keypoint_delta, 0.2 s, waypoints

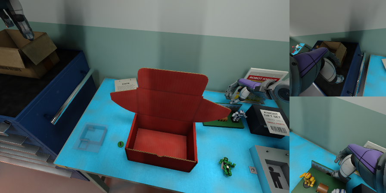R 376 452 413, -25 96 10, 9 -8 99, 25, tips 15 27 124, 24 67 126, 6 67 125, -10 40 66. L -360 185 436, 10 99 -11, 64 -15 -76, 34, tips 15 -22 124, 23 -71 126, 6 -71 125, -10 -40 66. Base. Head -8 47. Camera 557, 0 73 68, 100 0 0

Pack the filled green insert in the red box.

R499500500501500505501501496t500501500i500501500m500500500r500500500 L500500500497501503503499496t500500500i500500500m500500500r500500500 B500500500
